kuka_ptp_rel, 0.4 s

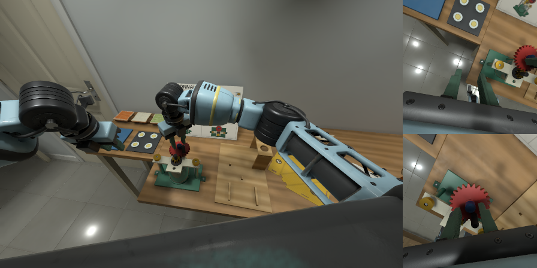R joints 91 4 -82 74 -99 95 38, 478 29 172, 0 0 -100, 52 -86 0, 34. L joints 92 55 -73 126 -104 93 61, 418 228 250, 33 -4 -94, -12 -99 0, 32. Torso joints 514. Base. Head -8 44. Camera 98 -11 583, 71 -10 -69, -14 -99 0

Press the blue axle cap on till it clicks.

R: PTP_REL {A1 -1.08, A2 0.15, A3 -0.71, A4 0.22, A5 -0.79, A6 -1.04, A7 0.11}
